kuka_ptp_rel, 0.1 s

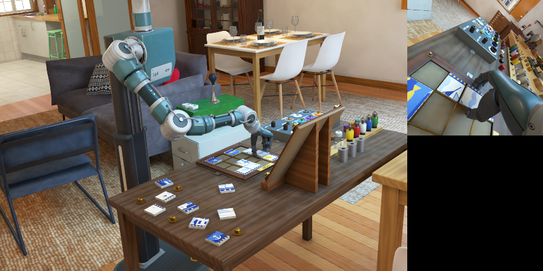R joints 41 -1 -74 72 47 -51 -13, 430 253 812, -1 -1 -100, 22 98 -1, 53, tips 15 12 124, 24 80 125, 6 80 125, -10 43 56, -22 42 51. Torso joints 793. Base. Camera 1354 -1438 1605, -55 76 -34, 82 56 -7

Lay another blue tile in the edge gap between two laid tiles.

PTP_REL {A1 0.13, A2 0.06, A3 0.07, A4 0.24, A5 0.05, A6 -0.23, A7 0.10}
GRIP(56.1)
SET_thumb({thumb_x -0.1, thumb_y -1.2, thumb_z 0.0})
SET_index({index_x 0.1, index_y 2.3, index_z 0.0})
SET_middle({middle_x 0.0, middle_y 2.2, middle_z 0.1})
